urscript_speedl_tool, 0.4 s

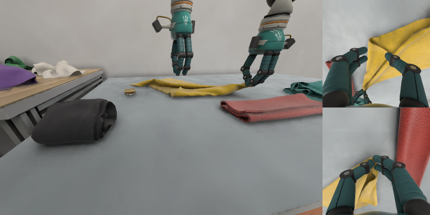R 313 83 375, -1 100 0, 10 0 -99, 0, tips 0 -12 144, 12 1 146, -12 2 145. L 58 42 385, 1 100 -1, -20 1 98, 40, tips 0 29 145, 12 -28 147, -12 -28 147. Base. Head -17 26. Camera 293, 0 44 90, 100 0 0

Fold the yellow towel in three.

speedl(in_tool([-0.016, -0.004, 0.000, 0.00, 0.00, 0.00]), a=5) # right
rq_move(255) # right
set_thumb([0.000, 0.000, 0.000]) # right
set_index([0.000, 0.000, 0.000]) # right
set_middle([0.000, 0.000, 0.000]) # right
speedl(in_tool([0.015, 0.004, -0.001, 0.00, 0.00, 0.00]), a=5) # left
rq_move(174) # left
set_thumb([0.000, 0.000, 0.000]) # left
set_index([0.000, 0.000, 0.000]) # left
set_middle([0.000, 0.000, 0.000]) # left
set_base([-0.003, -0.008, -0.005])
set_head([0.00, 0.00])
